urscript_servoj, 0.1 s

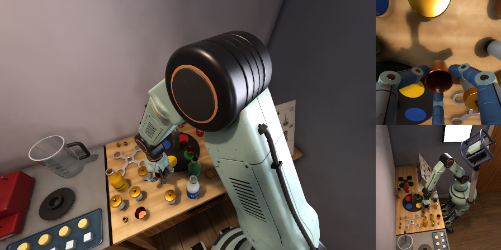R joints -24 25 119 -6 29 -33, 369 175 74, 0 1 -100, 48 88 1, 36, tips 0 -25 147, 23 14 147, -23 13 147. Torso joints 282. Base. Camera 45 179 712, 63 -26 -73, -39 -92 0
servoj([-0.4208, 0.4284, 2.0836, -0.0964, 0.5076, -0.5710])
rq_move(191)
set_thumb([0.000, -0.025, 0.147])
set_index([0.023, 0.014, 0.147])
set_middle([-0.023, 0.013, 0.147])
set_torso([0.282])
set_base([0.000, 0.000, 0.0000])

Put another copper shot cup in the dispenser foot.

servoj([-0.3313, 0.4534, 1.9219, -0.0710, 0.6447, -0.3957])
rq_move(217)
set_thumb([0.000, -0.013, 0.142])
set_index([0.010, 0.005, 0.142])
set_middle([-0.012, 0.007, 0.142])
